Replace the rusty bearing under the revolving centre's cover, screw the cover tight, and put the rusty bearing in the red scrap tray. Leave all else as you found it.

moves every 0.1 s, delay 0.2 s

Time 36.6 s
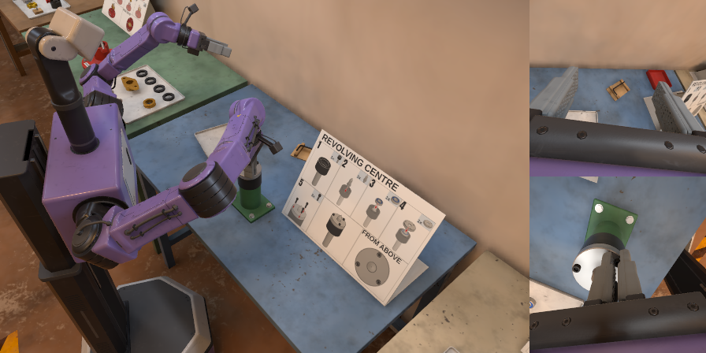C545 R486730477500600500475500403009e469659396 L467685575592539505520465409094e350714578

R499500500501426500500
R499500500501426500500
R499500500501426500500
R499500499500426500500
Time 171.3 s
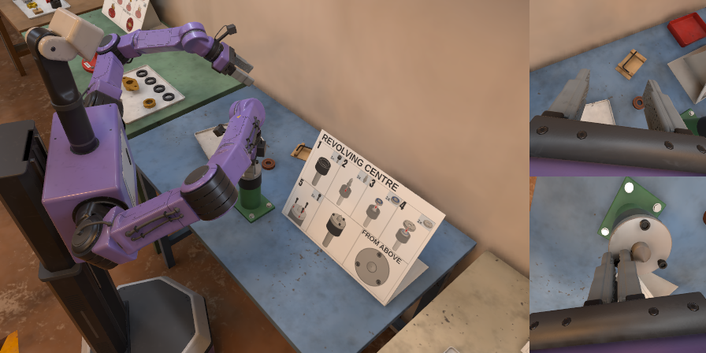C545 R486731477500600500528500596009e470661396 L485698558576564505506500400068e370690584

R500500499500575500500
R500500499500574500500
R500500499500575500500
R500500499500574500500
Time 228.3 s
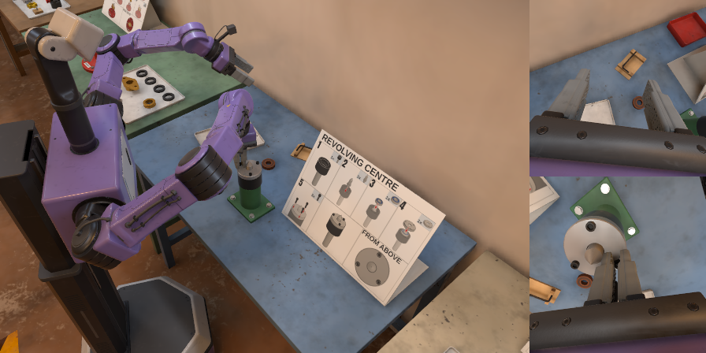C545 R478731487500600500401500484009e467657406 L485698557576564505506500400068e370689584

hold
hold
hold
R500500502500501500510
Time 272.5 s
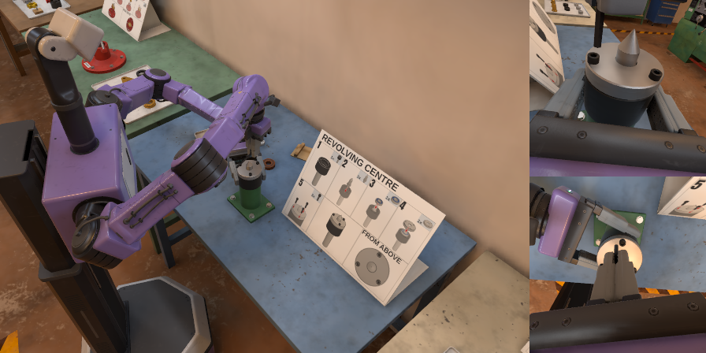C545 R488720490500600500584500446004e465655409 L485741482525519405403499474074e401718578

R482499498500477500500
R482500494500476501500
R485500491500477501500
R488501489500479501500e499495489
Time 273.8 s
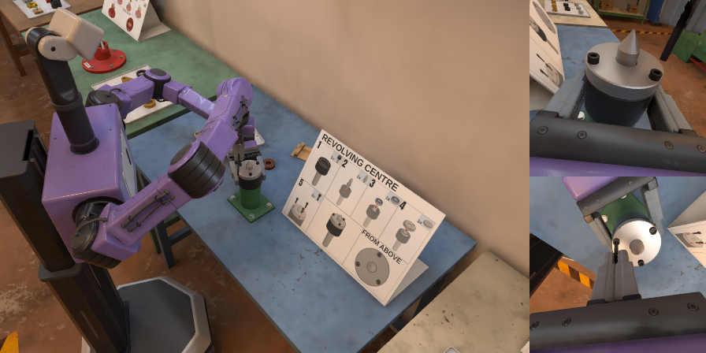C545 R478721485500600500600500500004e464653404 L486741482526519405403499474074e401718578

R500510500
R500508500
R500507500
R500505500501502500500
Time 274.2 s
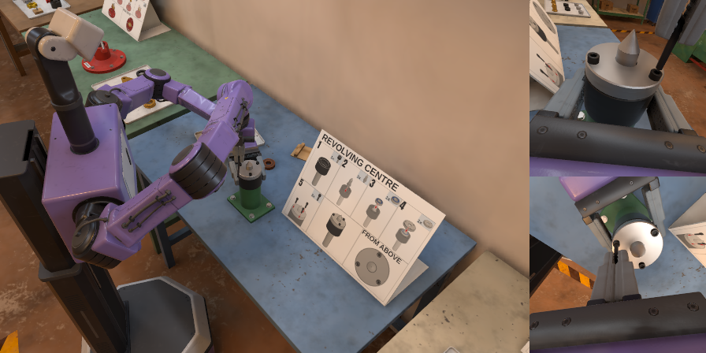C545 R478723485500600500600500500004e465654404 L486741482526519405403499474074e401718578

R500504500501508500500
R499504500500516500500
R499504500499522500500
R498504500499524500500
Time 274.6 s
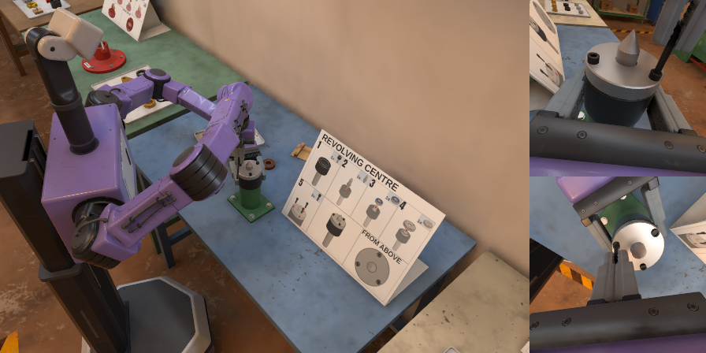C545 R478724485500600501600500495004e465654403 L486741482526519405404499474074e401718578

R498504500500524500500
R499504500500524500500
R499504500500524500500
R499504501499525501500
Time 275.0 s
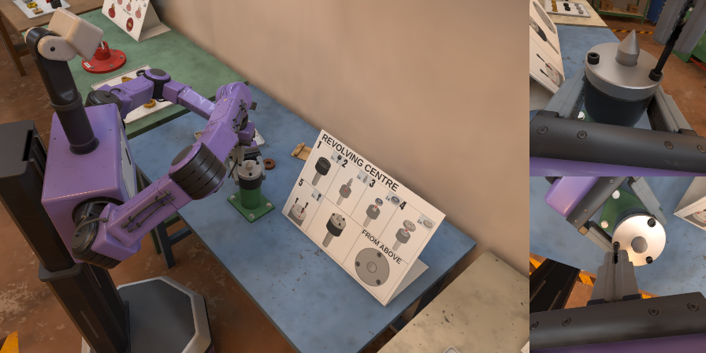C545 R477724486500600501595500468004e465654404 L486741482526519405404499474074e401718578

R499504501499525500500
R499504501499525500500
R499504501500524500500
R499504501500523500500
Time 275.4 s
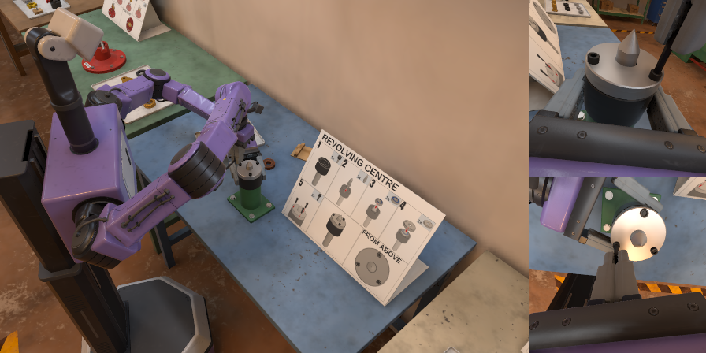C545 R476724486500600500581500442004e464653404 L486741482526519405404499474074e401718578

R500501500500516500500
R500501500
hold
hold
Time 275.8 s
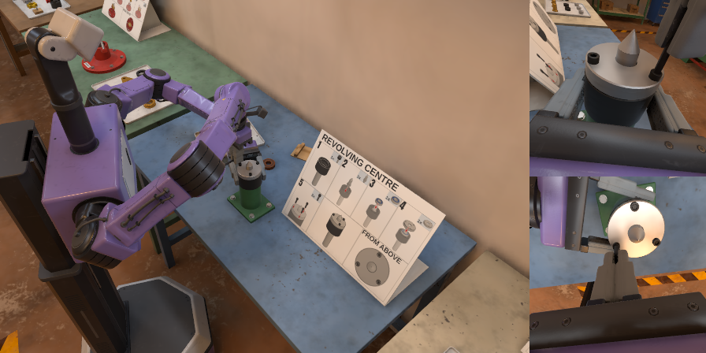C545 R476724486500600500565500424004e464653405 L486741482526519405404499474074e401718578

R500501500500507500500
R500501500500514500500
R500501500500519500500
R500501501500521500500e496496503
R500501501500521500500
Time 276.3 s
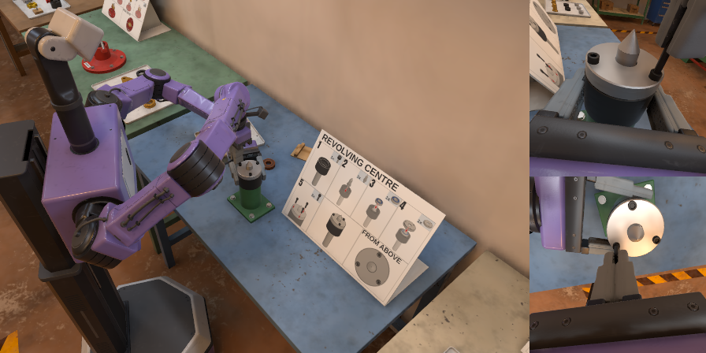C545 R476724486500600500559500420004e464653405 L486741482526519405404499474074e401718578

R500501501499522500500
R500501501499522500500
R500501501500522500500
R500501501500522500500
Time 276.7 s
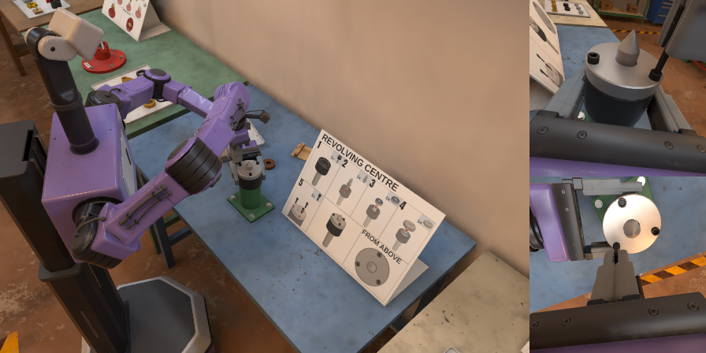C545 R476724487500600501539501408004e463652406 L485741482526519405403499474074e401718578

R500501500500521500500
R500501500499515500500
hold
R500501499500504500500
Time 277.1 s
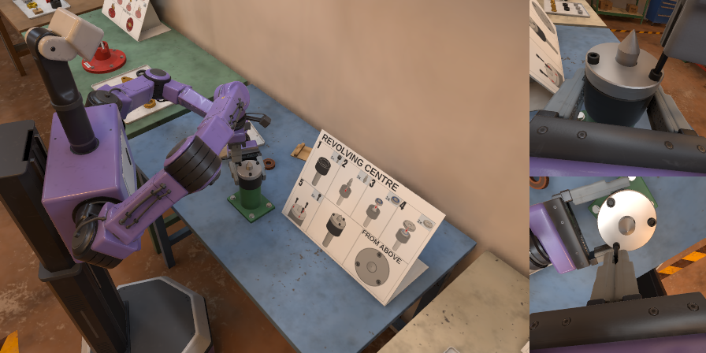C545 R475724487500600501516501401005e462651406 L485741482525519405403499474074e401718578

R500501499500503500500
hold
hold
R500501499499497500500
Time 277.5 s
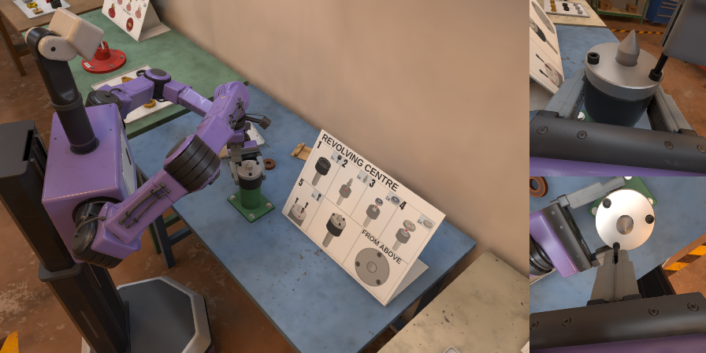C545 R475724488500600501510501401005e462651406 L485741482525519405403499474074e401718578

R500501498499492500500
R501501498499487500500
R501501498500486500500
R501500498500489500500
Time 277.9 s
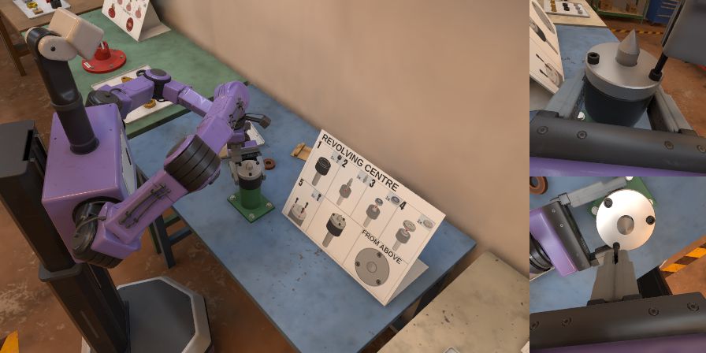C545 R475724487500600500515500401004e462651406 L485741482525519405403499474074e401718578

R501498499
R500496499
R500492499
R500485499
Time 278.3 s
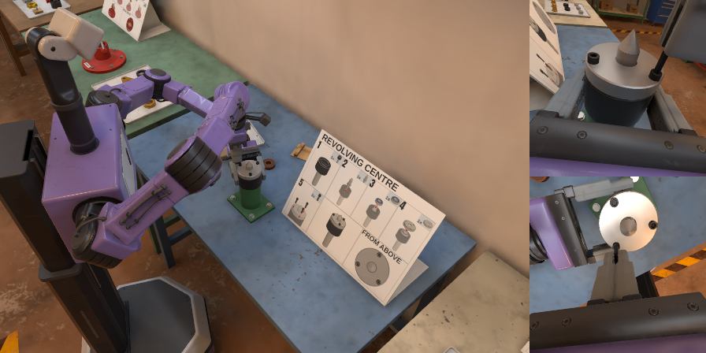C545 R476724487500600500527500404004e462652406 L485741482526519405403499474074e401718578

R501479499
R504472496500496500500
R510469490500489500500
R520471479500476500500
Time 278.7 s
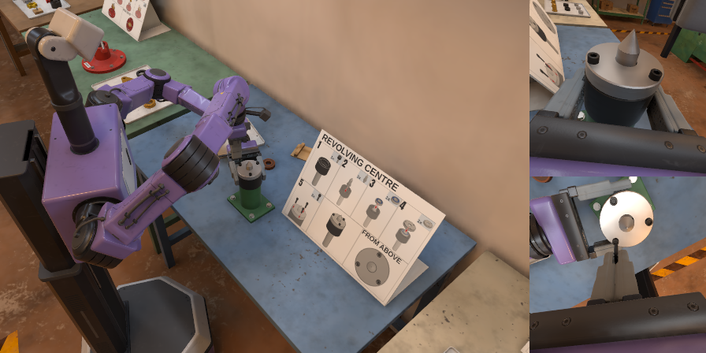C545 R476719487500600500527500404004e461650405 L485741482526519405403499474074e401718578

R529476468500465500500
R530484459500458500500
R525490455499458500500
R516495458499463500500
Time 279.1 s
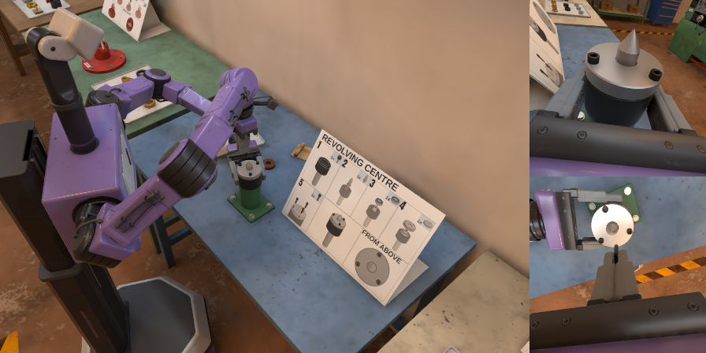C545 R483709479500600501554501416004e460648400 L485741482526519405404499474074e401718578

R509497464499470500500
R503499477499481500500
R501500489
hold
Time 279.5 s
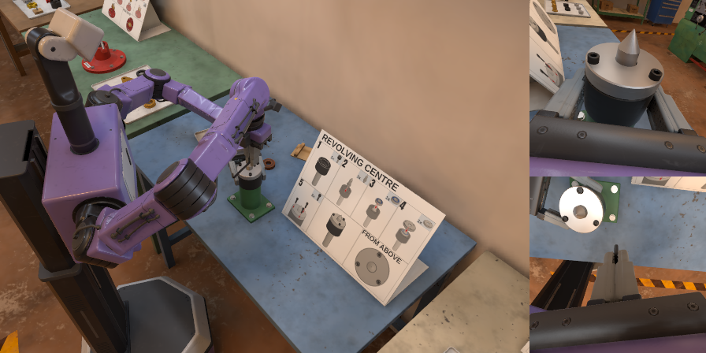C545 R488707465500600500584500446004e461649387 L485741482526519405404499474074e401718578

R500500501500500500500
hold
R500500500 L500500500500500499520
hold
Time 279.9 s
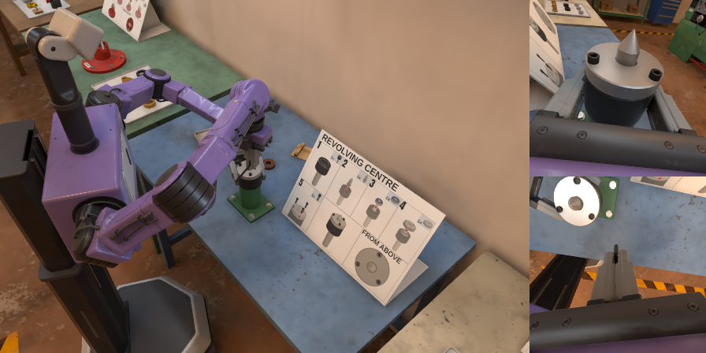C545 R489707464500600500587500450004e461649385 L485741482526519405404499474074e401718578

hold
hold
L499499502
L496497514
L492493528
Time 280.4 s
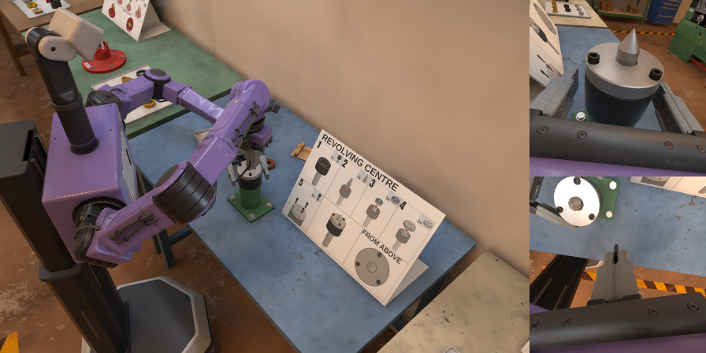C545 R489708464500600500587500450004e461649385 L486741482526519405404500474094e401718578

L488487539501500496500
L485480538502502489500
L487471516504505473500
L490465490507508457500
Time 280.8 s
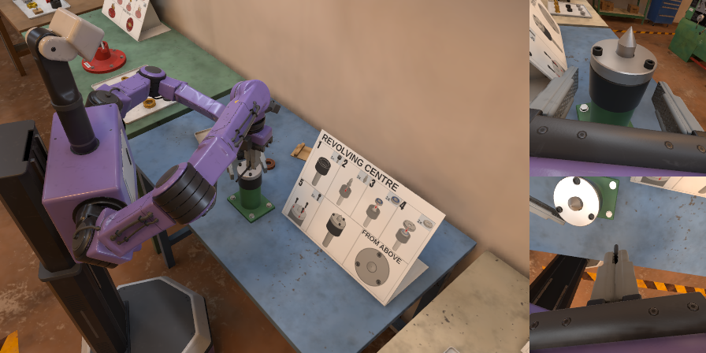C545 R489708464500600500587500450004e461649385 L483739489526519405404501473094e396716580

L494459467508508445500
L496457459509508441500
L496456457509506440500
L495456457509505440500
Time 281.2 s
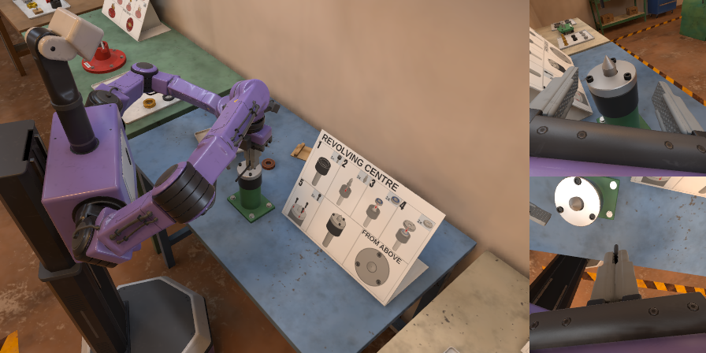C545 R489707464500600500587500450004e461649385 L480728490527514405412543482094e391714582

L495457457509503440500
L497460456509502443500
L501470456506501459500
L505482456503501477500
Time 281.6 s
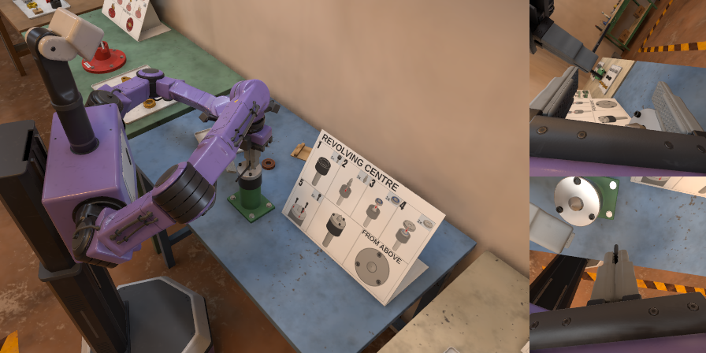C545 R489707464500600500587500450004e461649385 L478713475527505404463593494094e397719579

L508493459
L509498464
L508501471
L507502477500499501500
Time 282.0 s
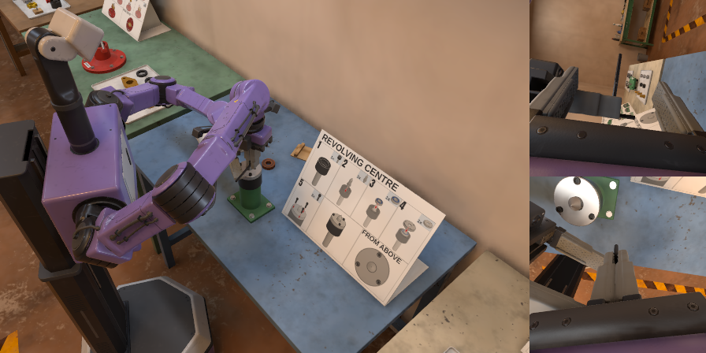C545 R489707464500600500587500450004e461649385 L479704460526500403501600500094e409722573

L504502486
hold
hold
hold
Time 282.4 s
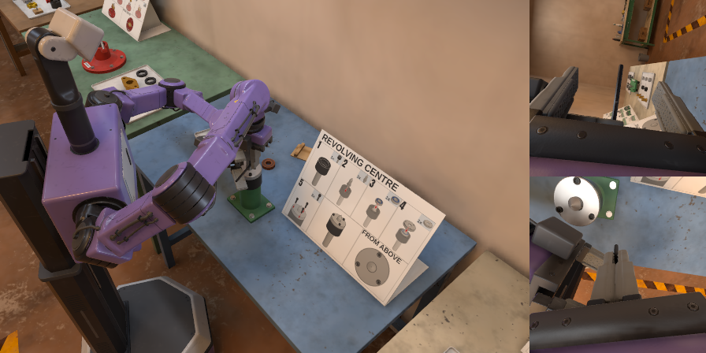C545 R489707464500600500587500450004e461649385 L482704451527499404501600500094e416721568

L500500500500500500460
L500500500500500500460e501495501
Re497497501 L500500500500500500460e501495501
L500500500501500500460e501495501
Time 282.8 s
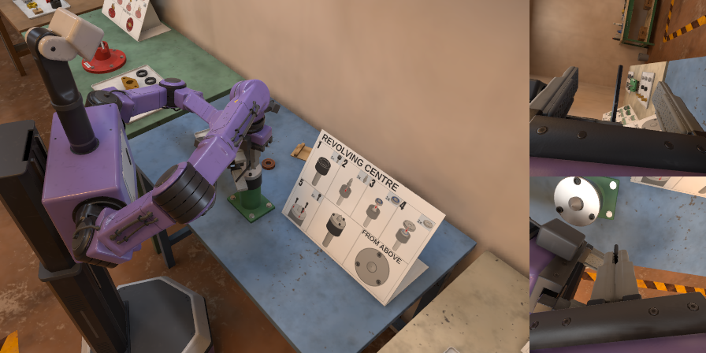C545 R489707464500600500587500450004e461649385 L482705451527500404500600500082e416721568

L500500500500500501460
L500499500500500500486
hold
L500500500
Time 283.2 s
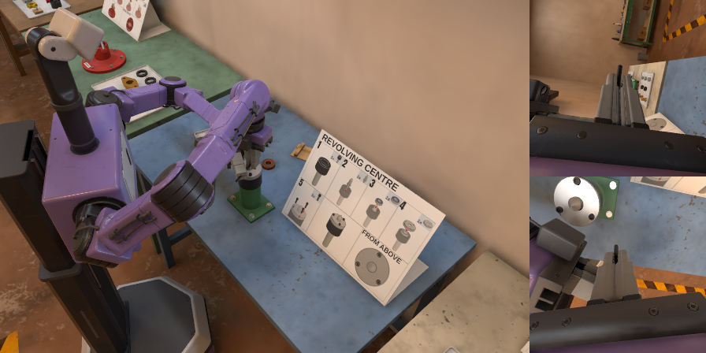C545 R489707464500600500587500450004e460648385 L482705451527500404500600500005e417720569

hold
hold
R499500500500500500518
hold
hold
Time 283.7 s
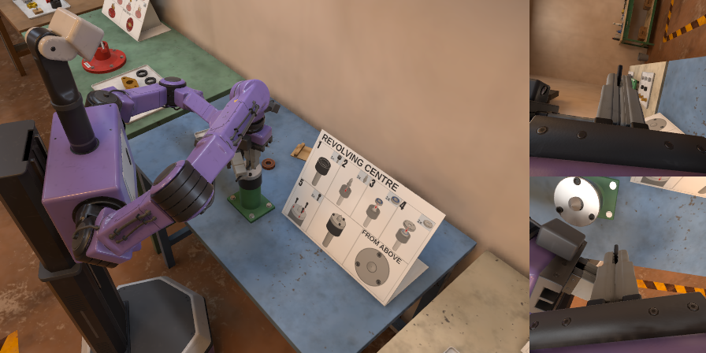C545 R489707464500600500587500450004e460648385 L482705451527500404500600500005e417720569

hold
R500492500
R501478499
R505467495503502497500
R513465488508504492500
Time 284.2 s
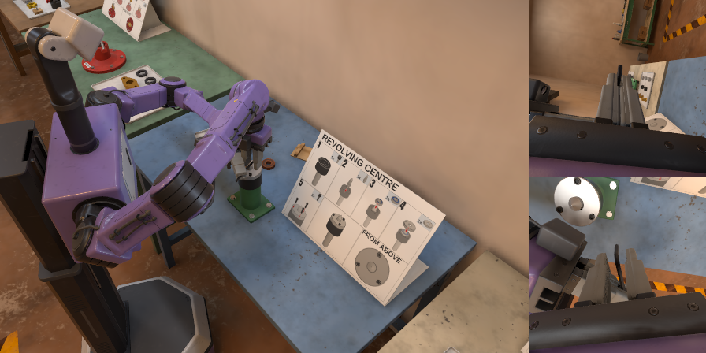C545 R488707464500600500587500450022e460648385 L482705451527500404501600500005e417720569

R524473479514507486500 L498499507501499504500
R533484470520510481500 L496499521502497511500
R538493465524511478500 L494500538502494518500
R539497464526512477500 L494502553502491525500
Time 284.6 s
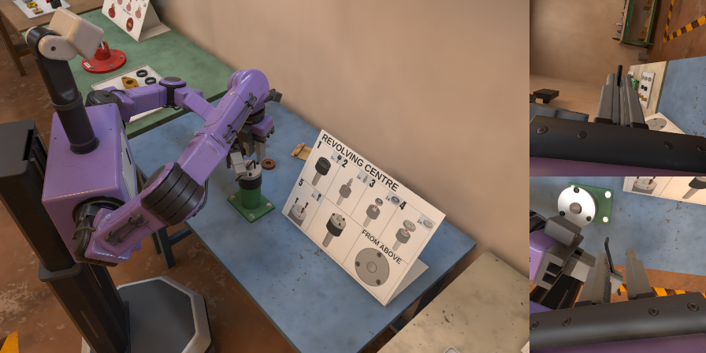C545 R492696461508599507584497446022e456646378 L482705451527500404500600500005e416720569

R538500466527511478500 L497506562502489529500
R536503468527511479500 L503510566502486532500
R532508471525509482500 L512517566502484534500
R526511476522507485500 L521522563501483534500
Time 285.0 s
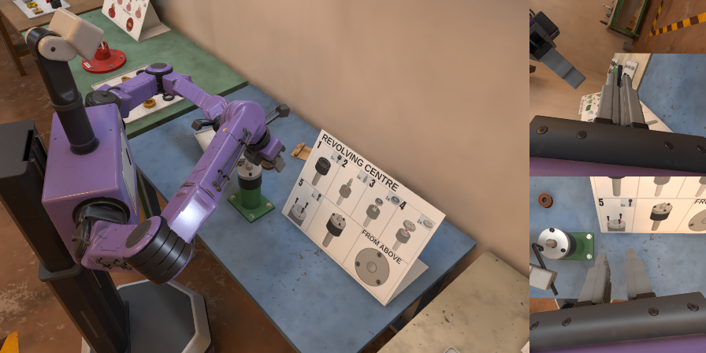C545 R506694448536587533575494434022e452656354 L480705467535511407474596501005e404710579

R517511484516505489500 L529528559500482533500
R509507492 L535532555499480531500
L540535550499479529500
L543536545498479527500
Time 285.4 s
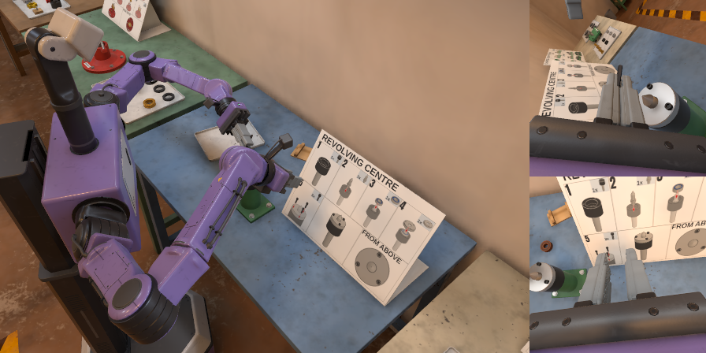C545 R515698439555567550567500426022e447671338 L486712489545528415438578494005e392703583

L546537542498479525500
L546538540498478523500
L547538540498477522500
L546538540497477521500
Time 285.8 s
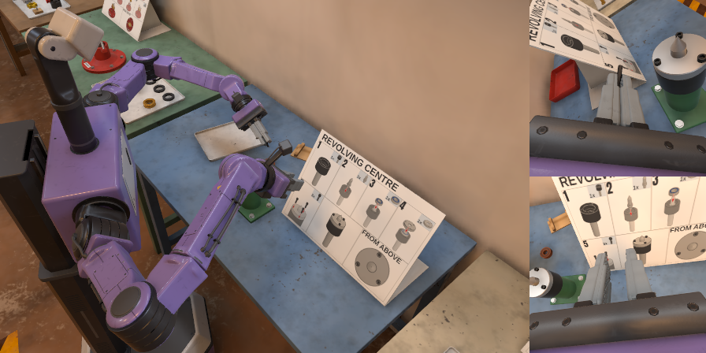C545 R516698439557564551566500425022e446673337 L500724505552542426420554474005e396701582

L546538541496476520500
L546538541496475520500
L546537541496474518500
L545536540496473517500
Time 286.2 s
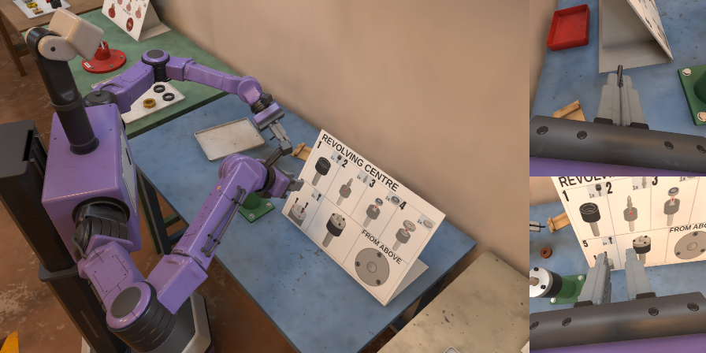C545 R516698439557564551566500425022e446673337 L516738519557554439418530451005e406701579

L543535538497474515500
L539532535497476514500
L534527530497479511500
L528522525497482508500
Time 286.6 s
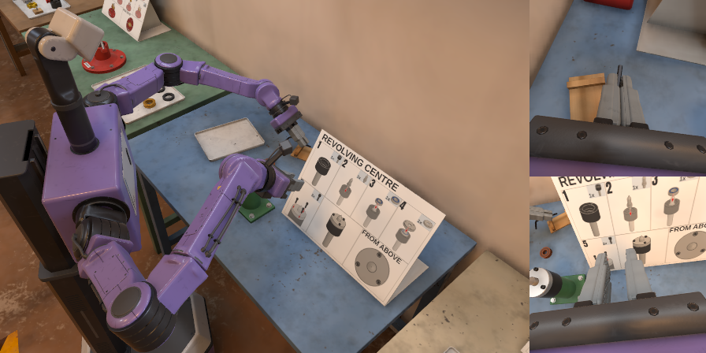C545 R516698439557564551566500425022e446673337 L532750533561564454433510426005e417701573

L519516517498487505500
L510509509
L504503503
hold
